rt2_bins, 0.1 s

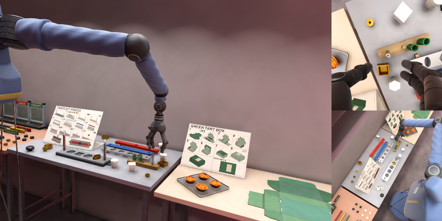R 501 -839 929, -1 1 -100, 52 85 0, 70, tips 0 -47 176, 15 46 178, -15 46 178. Base. Camera -900 -1172 1419, 96 20 -17, 22 -97 7

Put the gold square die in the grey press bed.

0 137 119 121 129 128 136 136 128 128 128 128 128 128 128 128 128 128 128 128
